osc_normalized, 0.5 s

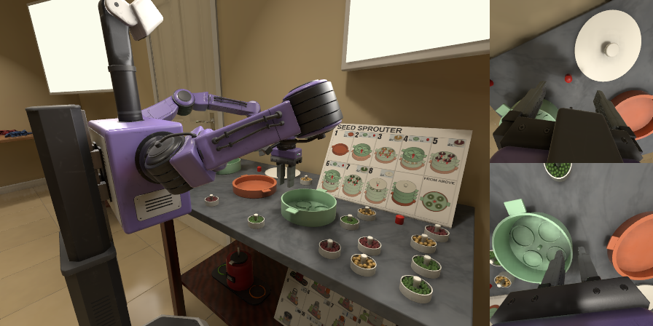R 476 -181 96, 0 0 -100, -18 98 0, 28. L 677 192 110, 11 -6 -99, -40 -91 1, 94. Base. Camera -106 -715 396, 58 76 -28, 79 -61 -4

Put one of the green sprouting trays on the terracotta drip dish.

[0.000, -0.001, -0.007, 0.000, 0.000, 0.000, 0.40, 0.003, 0.005, -0.008, 0.002, -0.001, -0.004, -1.00, 0.000, 0.000, 0.000]
